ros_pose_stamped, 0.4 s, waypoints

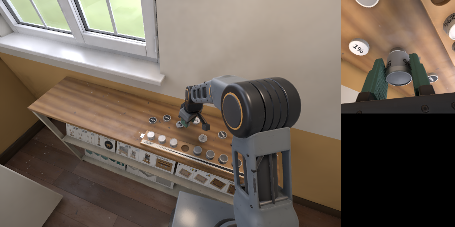R 487 225 100, 7 10 -99, -84 54 -1, 35. Base. Camera 14 186 718, 62 16 -77, 25 -97 0
pose: {position: {x: 0.4871, y: 0.2250, z: 0.1003}, orientation: {x: -0.481, y: 0.874, z: 0.028, w: 0.057}}
gripper: {position: 0.0346}
base: {forward: 0.0000, left: 0.0000, turn_left: 0.000}

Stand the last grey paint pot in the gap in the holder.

pose: {position: {x: 0.3856, y: 0.2058, z: 0.0937}, orientation: {x: -0.604, y: 0.795, z: 0.037, w: 0.047}}
gripper: {position: 0.0239}
